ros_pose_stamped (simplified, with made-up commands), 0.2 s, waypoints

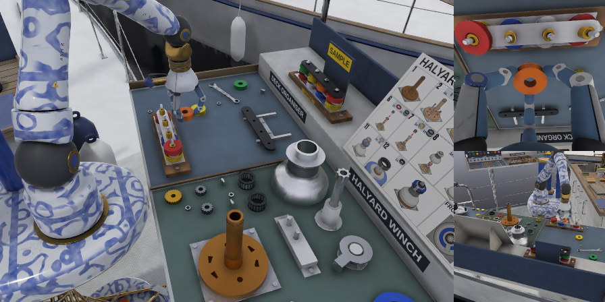R 406 253 968, 1 1 -100, 62 78 1, 45, tips 0 -29 146, 27 16 146, -28 16 146. Base. Camera 182 -595 1577, 30 69 -66, 92 -39 1
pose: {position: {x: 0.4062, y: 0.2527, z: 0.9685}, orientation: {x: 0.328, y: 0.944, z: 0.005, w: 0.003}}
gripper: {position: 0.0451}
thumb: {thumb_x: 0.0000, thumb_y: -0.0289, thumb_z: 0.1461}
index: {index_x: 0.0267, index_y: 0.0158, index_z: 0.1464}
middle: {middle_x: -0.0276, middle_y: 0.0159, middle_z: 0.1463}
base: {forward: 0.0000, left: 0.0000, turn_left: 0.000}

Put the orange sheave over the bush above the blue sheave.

pose: {position: {x: 0.3628, y: 0.2362, z: 0.9738}, orientation: {x: 0.336, y: 0.942, z: 0.001, w: 0.001}}
gripper: {position: 0.0301}
thumb: {thumb_x: 0.0000, thumb_y: -0.0182, thumb_z: 0.1422}
index: {index_x: 0.0121, index_y: 0.0067, index_z: 0.1406}
middle: {middle_x: -0.0135, middle_y: 0.0075, middle_z: 0.1410}
base: {forward: 0.0001, left: 0.0000, turn_left: 0.000}
